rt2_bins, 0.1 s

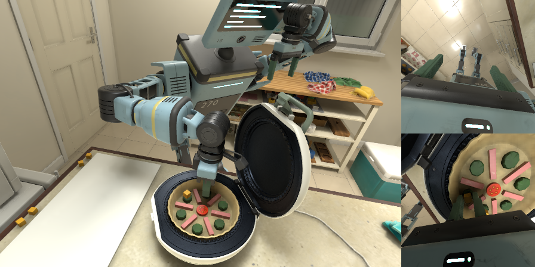R 537 -345 80, 1 1 -100, 71 -70 0, 22. L 352 100 311, 0 0 -100, 0 -100 0, 110. Base. Camera 896 -635 571, -69 48 -55, 53 84 7

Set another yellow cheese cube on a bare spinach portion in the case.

0 128 128 128 128 128 128 190 128 128 128 128 128 128 0 128 128 128
